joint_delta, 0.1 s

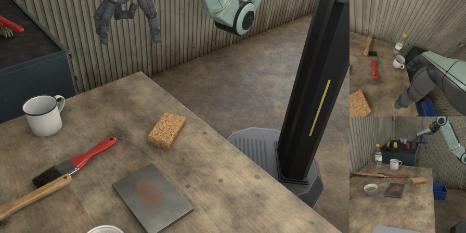R joints -55 42 103 -25 -110 28, 506 492 241, 3 7 -100, 98 20 5, 107, tips 20 -8 149, 30 117 150, 8 120 150, -13 48 80. Torso joints 668. Camera 288 1220 610, 11 -76 -64, -99 -15 0

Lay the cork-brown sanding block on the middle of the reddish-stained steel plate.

R475455523486533584483t500510500i500493500m500489500r500500500
